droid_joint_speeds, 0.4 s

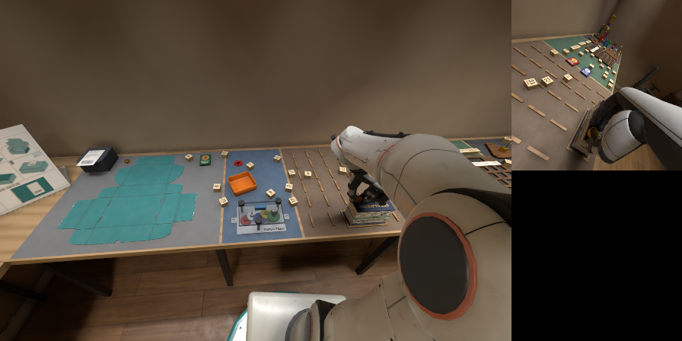R joints 12 -6 125 -61 66 77, 468 -207 877, 0 1 -100, 11 -99 -1, 25, tips 21 43 177, 33 89 177, 8 89 177, -14 59 86, -31 58 78. Torso joints 362. Base. Camera 23 159 1433, 72 2 -69, 3 -100 0

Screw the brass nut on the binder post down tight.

[0.38, -0.32, 0.31, 0.76, -1.13, -1.38, 0.84, 0.001, 0.006, 0.000, 0.000, 0.000, 0.003, 0.003, -0.003, 0.003, 0.000, -0.002, 0.018, 0.002, -0.006, 0.015, 0.000, 0.000, 0.000, 0.000]
